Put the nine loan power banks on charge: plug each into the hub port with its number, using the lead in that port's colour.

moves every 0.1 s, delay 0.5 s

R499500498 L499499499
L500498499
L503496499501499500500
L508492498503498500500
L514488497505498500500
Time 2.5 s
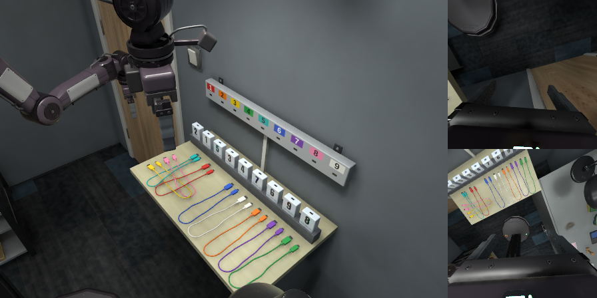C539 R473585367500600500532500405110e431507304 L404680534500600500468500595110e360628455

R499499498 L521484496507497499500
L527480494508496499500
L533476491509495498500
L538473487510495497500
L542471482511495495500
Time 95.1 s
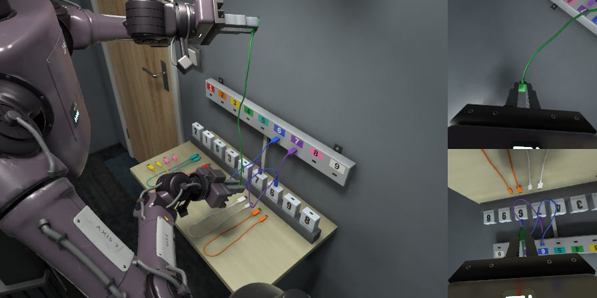C539 R512660404575547547448498586011e476611298 L516554416594514530468564570015e450579483

hold
hold
hold
R496493504498499502500 L502499505502502500500
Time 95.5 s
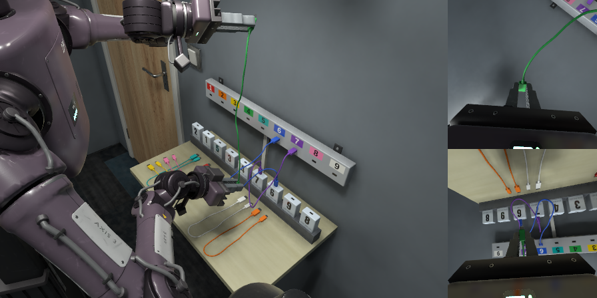C539 R511660405575547546448498585011e476611298 L515554417594514530468564570015e450579484

R494488510496498505500 L508500511505505501500
R490487521494496509500e499502503 L514502519507508501500
R486488531491494512500e487517509 L519504524509510500500
R486488533492494510500e482524517 L519504525510510499500
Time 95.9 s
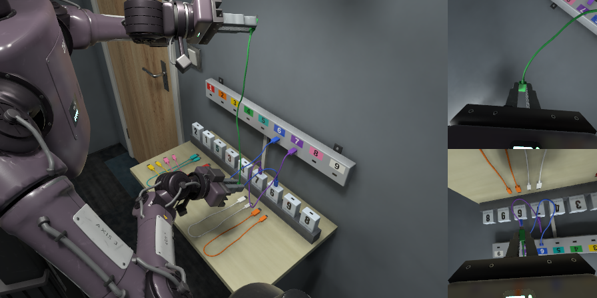C539 R512660405575547546448498585011e476611298 L515554417594514530468564570015e450579483

R489488531495495507500 L518503523510509499500
R490489531496496505500 L518502521510509498500
R495494530499497502500 L516503521511509499500
R500499530502497498500 L513506523512508500500
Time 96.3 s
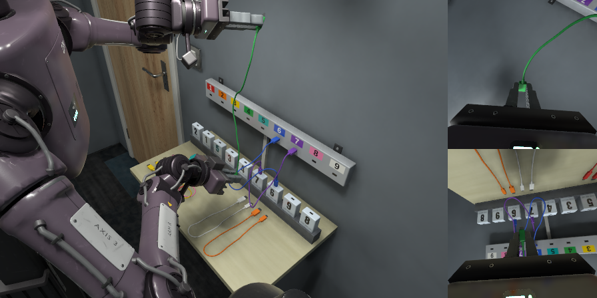C539 R508655413566560545443499583011e475613300 L522555424597513521476556579015e440590487

R504502530503498496500 L511508525512508501500e499535422
R507505526503499496500 L506508523512508503500e514514428
R510510519504499495500 L499509518511508505500e526497440
R512513513505499494500 L495508515510508506500e535484455
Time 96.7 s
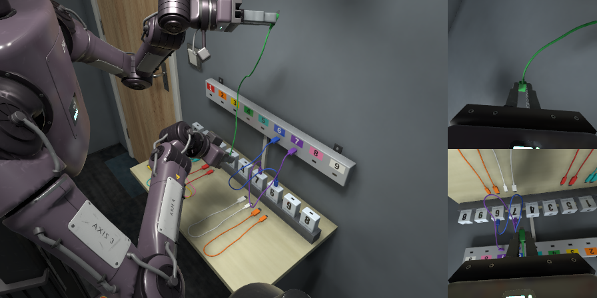C539 R505651427558567545439500579011e470620312 L530556435599509508489543590015e430618470

R512513512505499494500 L494508513510508506500e539476476
R509510509503500496500 L494502510509506504500e523483522
R505506505502500498500 L494498507506503502500e497493569
R502504503501500498500 L492503505504503504500e478493590
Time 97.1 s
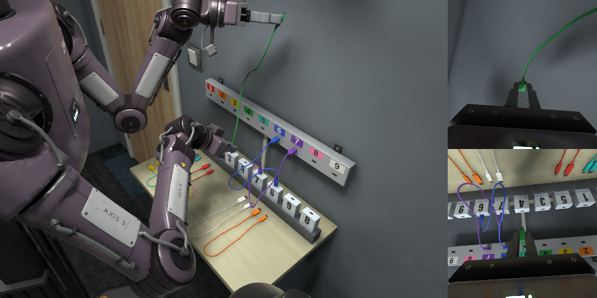C539 R508654439561562549437500578011e475618322 L533560445599512498499526596015e433626439

R501503503501500498500 L491508502503504505500e478488571
R502502502 L492506501503504504500e488490539
R503503501501500499500 L494504499503503503500e496493519
R504503500502500499500 L496502499503503503500e498493515
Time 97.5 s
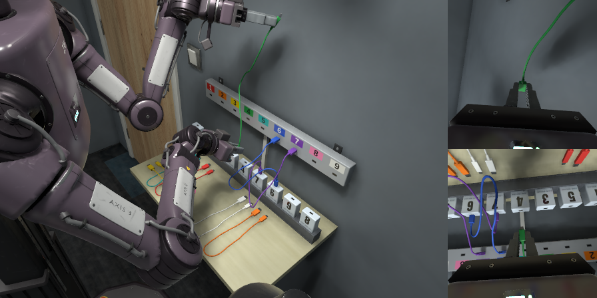C539 R513659443565555553437500577011e476617325 L532562449598519491506515599015e442620447

R503503500502500499500 L496502500503503503500e496491517
R502504501501500499500 L494502502503503503500e493491519
R502504503501500498500 L493502503503503502500e492491518
R502503503 L493501502503503502500e493491518
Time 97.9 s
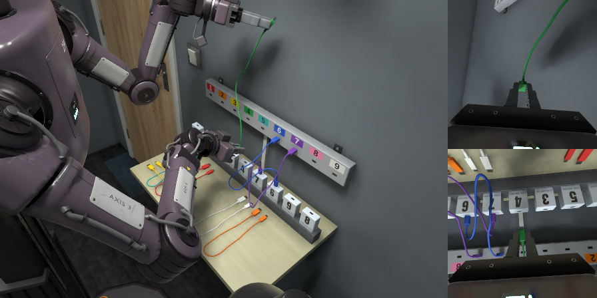C539 R514660445566553553437500578011e476617327 L528565451596525488510511599015e435616468

R502502502501500499500 L493501501503503502500e493490517
R504505501501500499500 L489505504506506505500e484481530
R505510502501500499500 L479512509511513510500e469467546
R503510503 L471516514513517512500e462461547
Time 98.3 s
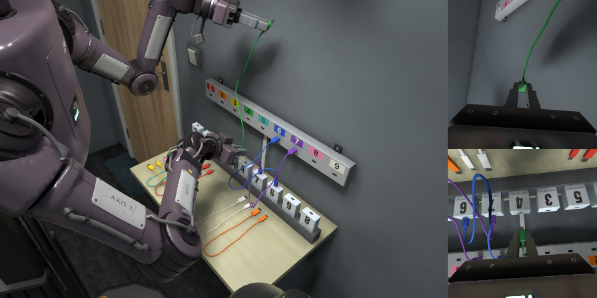C539 R516662446567551555437500577011e476617328 L527566452594530485514507599015e433612476

R500505502 L470515514511517510500e465466534
R499501499 L476512510509515508500e474474522
L484508506506511506500e484481513
L491505502504507504500e491490507
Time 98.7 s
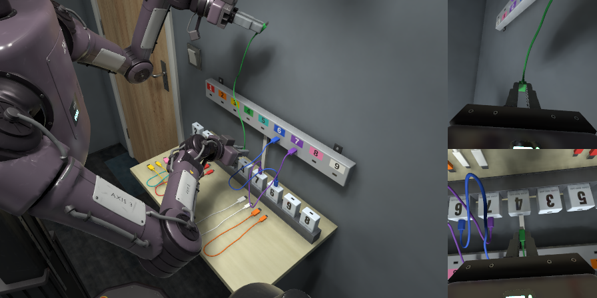C539 R518665447568549555437500578011e475617330 L522570455589539478524499597015e424602489

L496502499e496496503
hold
hold
hold
